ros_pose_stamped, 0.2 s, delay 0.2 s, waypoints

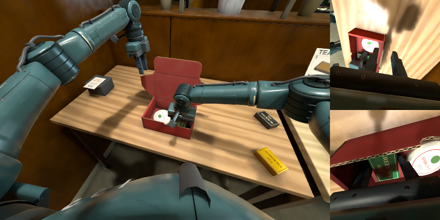R 496 2 26, 19 -1 -98, 13 99 1, 63. L 614 196 227, -3 -12 -99, 99 -13 -2, 30. Base. Head 9 46. Camera 109 13 504, 69 11 -71, 16 -99 0
right_pose: {position: {x: 0.4956, y: 0.0021, z: 0.0260}, orientation: {x: 0.066, y: 0.993, z: 0.001, w: 0.094}}
right_gripper: {position: 0.0634}
left_pose: {position: {x: 0.6139, y: 0.1958, z: 0.2271}, orientation: {x: 0.751, y: 0.657, z: -0.054, w: 0.036}}
left_gripper: {position: 0.0301}
base: {forward: 0.0000, left: 0.0000, turn_left: 0.000}
head: {pan: 0.164, tilt: 0.796}

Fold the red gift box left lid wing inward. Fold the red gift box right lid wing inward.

right_pose: {position: {x: 0.4956, y: 0.0020, z: 0.0330}, orientation: {x: 0.072, y: 0.993, z: 0.001, w: 0.091}}
right_gripper: {position: 0.0635}
left_pose: {position: {x: 0.6125, y: 0.1946, z: 0.2255}, orientation: {x: 0.751, y: 0.657, z: -0.054, w: 0.036}}
base: {forward: -0.0005, left: 0.0002, turn_left: 0.000}
